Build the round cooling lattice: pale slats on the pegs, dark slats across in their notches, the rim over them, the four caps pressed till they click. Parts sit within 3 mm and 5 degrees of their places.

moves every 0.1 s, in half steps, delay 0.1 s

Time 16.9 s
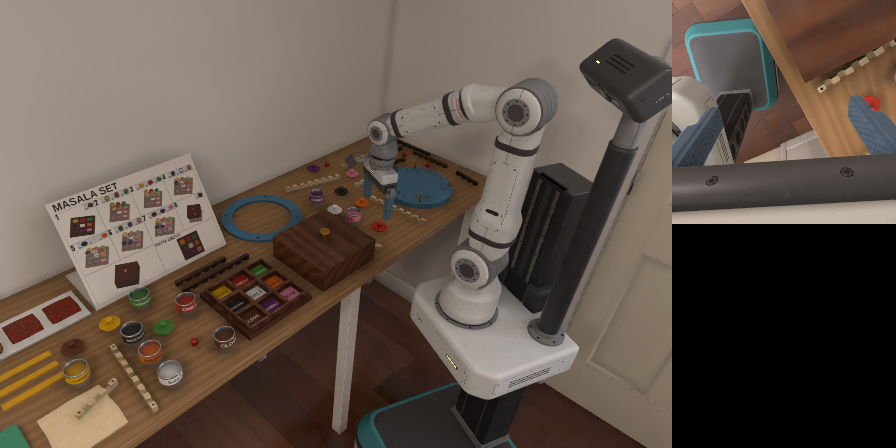C536 R528695539501600501461500592110e589595482

B547504502
B543503499
B539503498
B535503497
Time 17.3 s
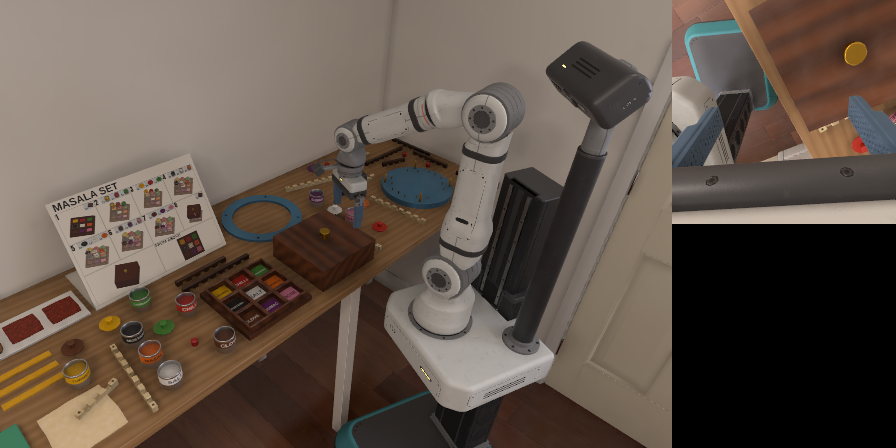C536 R509695529501600501458500591110e572595474

B529503496
B523503494
B517503493
B512503494
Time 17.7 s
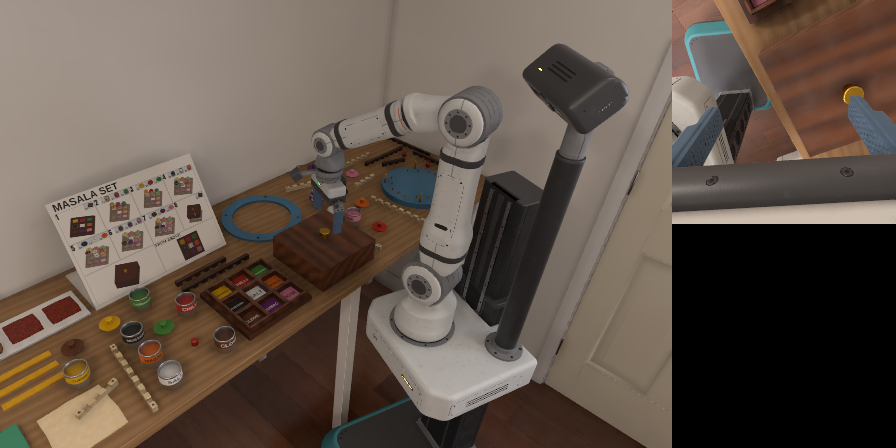C536 R498695524501600501457500590110e563595470

hold
hold
hold
hold
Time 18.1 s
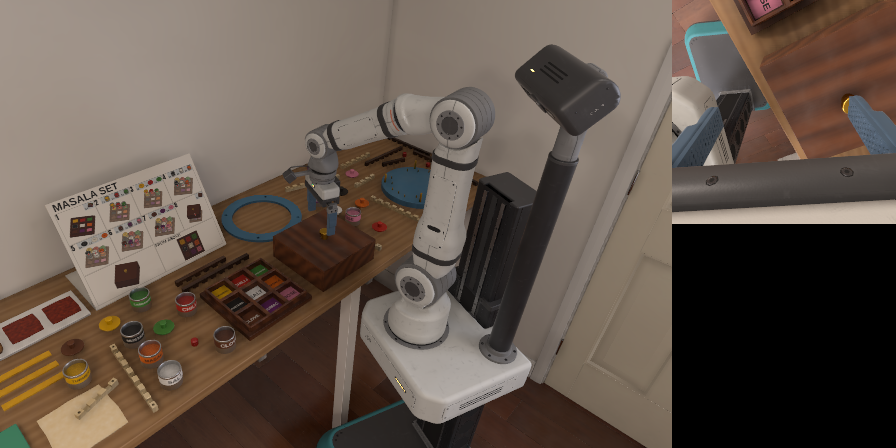C536 R496695523501600501457500590110e561595469

hold
hold
hold
R502500514500502500496 B500500500
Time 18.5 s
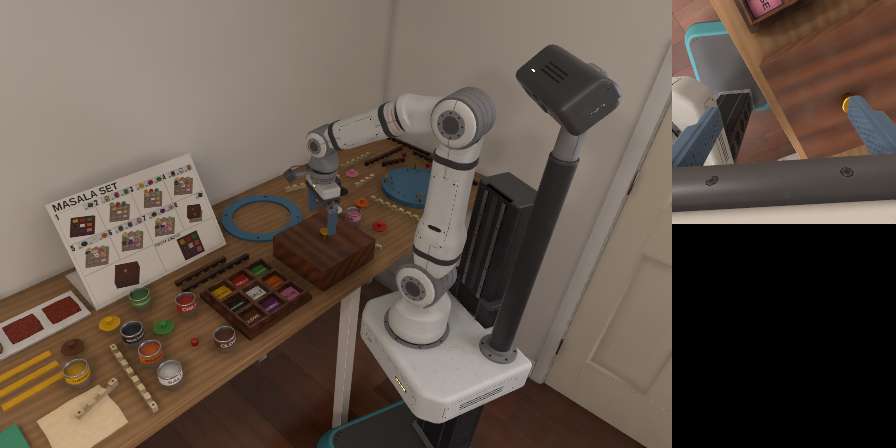C536 R496695523501600501457500590110e561595469

R505500533500506500485
R513500564500516500500
R522498591500524500481
R529498612500534500500
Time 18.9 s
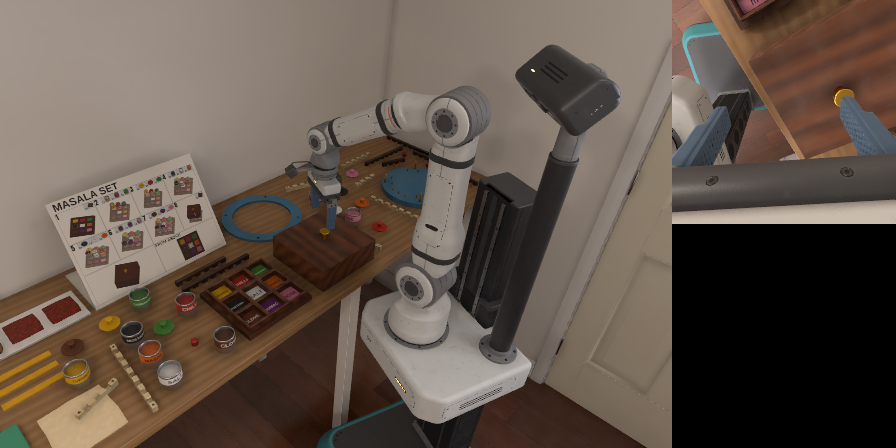C536 R498695532501600500464500593091e556595473

R536500619500542500482
R550500620502548499500
R563500615502552499482
R576510600502554499500
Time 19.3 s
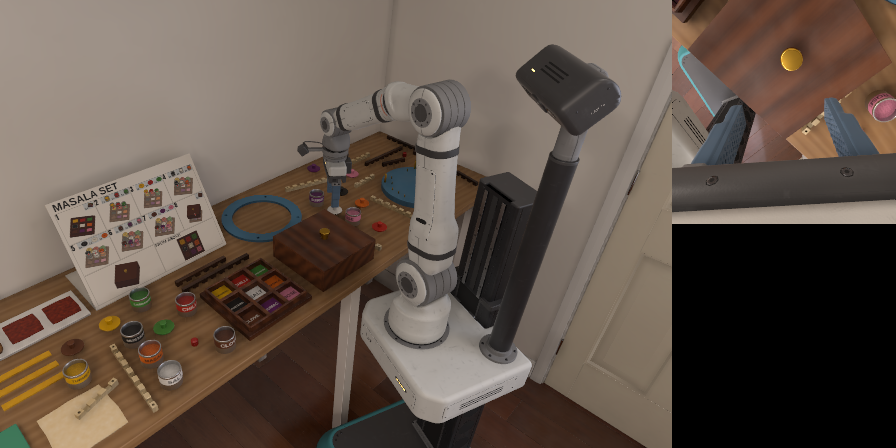C536 R507695557500600500494500600064e551597485

R581526587502554499481
R572562567502554499500
R554596549502552499482
R533618531502546499500
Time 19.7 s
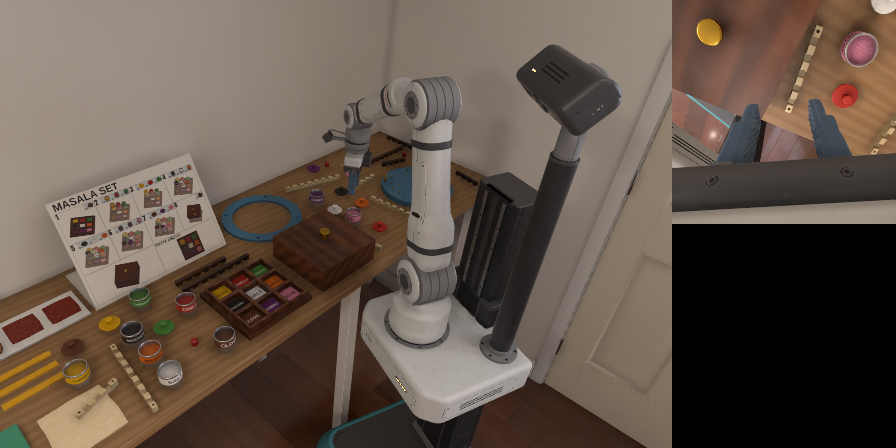C536 R523704573500600500532500595037e549600498

R521620517500540500488
R512606508500532500500
R506586504502522499500
R503560501502512499500
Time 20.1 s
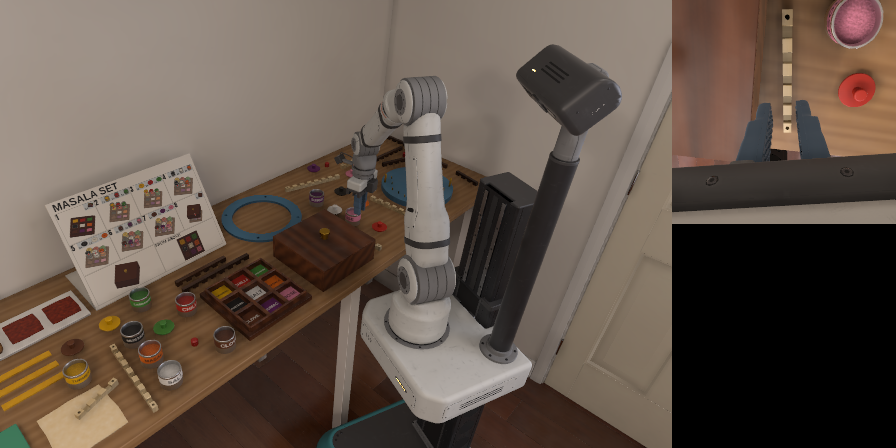C536 R527728577500600500556500583020e546605512

R500536500
R500516500
hold
hold
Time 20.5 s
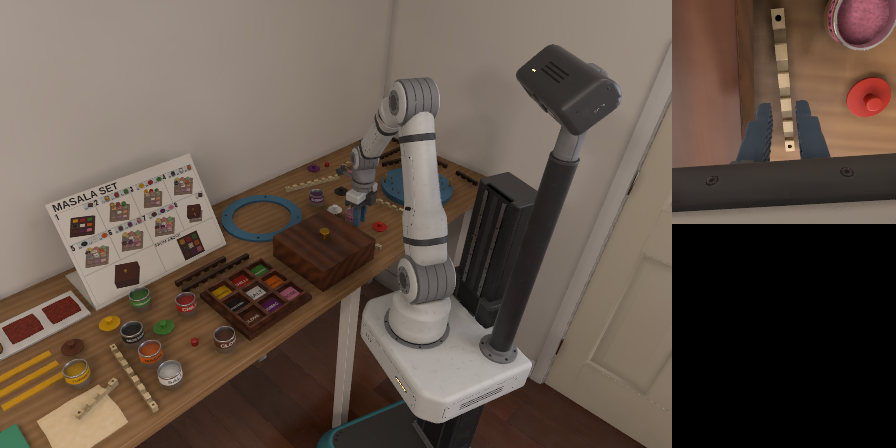C536 R527734577500600500558500581020e545607515

R500510500
R502524499
R504544498
R506556498
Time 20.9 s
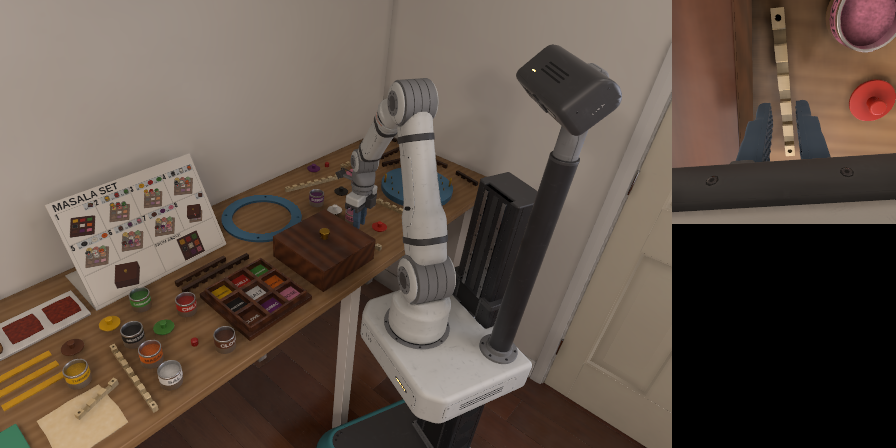C536 R527739577500600500558500581020e544608518

R504556498
R503546501
R500532500
R500520500
